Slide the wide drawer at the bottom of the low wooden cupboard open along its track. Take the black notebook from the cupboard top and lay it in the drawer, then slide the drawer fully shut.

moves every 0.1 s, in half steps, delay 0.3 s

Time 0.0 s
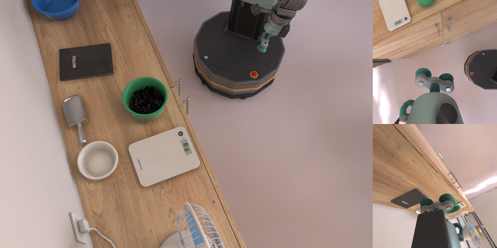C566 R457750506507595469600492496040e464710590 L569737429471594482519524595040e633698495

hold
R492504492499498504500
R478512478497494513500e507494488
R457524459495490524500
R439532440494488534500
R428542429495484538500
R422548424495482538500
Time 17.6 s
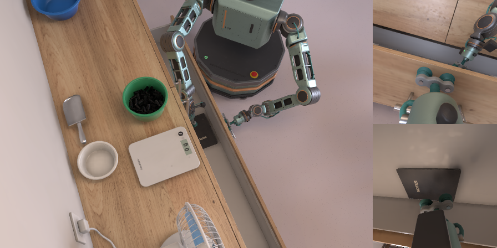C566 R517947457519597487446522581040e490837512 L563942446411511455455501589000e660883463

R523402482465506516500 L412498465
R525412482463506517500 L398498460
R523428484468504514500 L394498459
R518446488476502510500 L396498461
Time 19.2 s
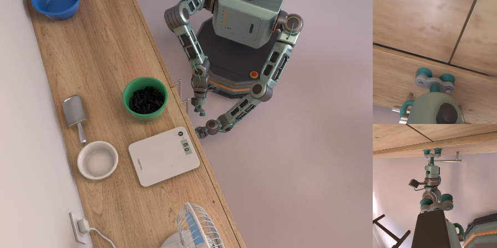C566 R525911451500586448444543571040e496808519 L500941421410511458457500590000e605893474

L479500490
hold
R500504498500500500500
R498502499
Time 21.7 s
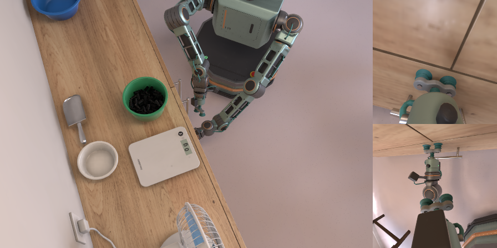C566 R525912451500585448444543571040e496808519 L497942420411512455455500589040e601894476

R500500500 L577452529512500474500
L561452523512500474500
L543462517511502479500
L523478509507502488500
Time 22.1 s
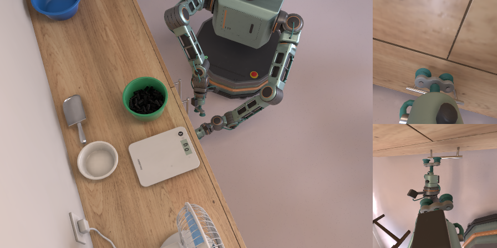C566 R525912451500586448444543571040e496808519 L511938425413519455455500589040e618883463

hold
hold
hold
hold
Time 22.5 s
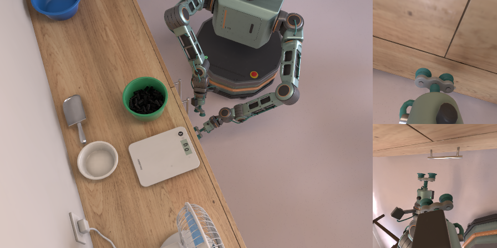C566 R525912451500585448444543571040e496808519 L521930429416535458455500589040e630868456

hold
hold
hold
L500500500
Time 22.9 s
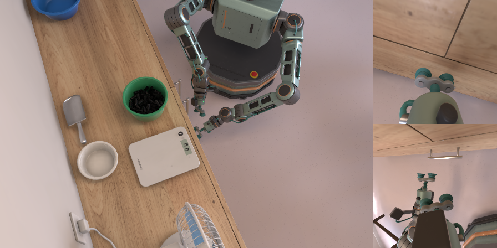C566 R525912451500585448444543571040e496808519 L521930429416535458455500589040e630868456

hold
hold
hold
hold
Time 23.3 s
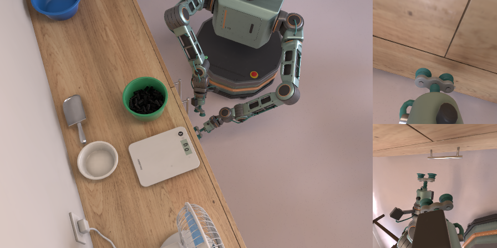C566 R525912451500585448444543571040e496808519 L521930429416535458455500589040e630868456

done
